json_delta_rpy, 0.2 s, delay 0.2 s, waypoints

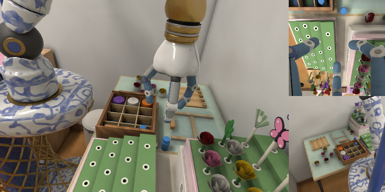R 483 -139 1019, 0 0 -100, 87 -50 0, 62, tips 0 -46 147, 30 17 147, -31 18 147. Base. Camera 441 -453 1247, -3 83 -55, 99 9 8

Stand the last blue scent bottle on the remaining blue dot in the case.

{"arm": {"position": {"x": 25.4, "y": 62.4, "z": -32.0}, "rotation": {"roll": 0.0, "pitch": -0.3, "yaw": -14.6}, "grip": 0.26, "thumb": {"thumb_x": 0.0, "thumb_y": 15.5, "thumb_z": -0.4}, "index": {"index_x": -8.2, "index_y": -5.2, "index_z": -0.4}, "middle": {"middle_x": 9.4, "middle_y": -5.8, "middle_z": -0.5}}, "base": {"forward": 0.1, "left": 0.5, "turn_left": 0.0}}
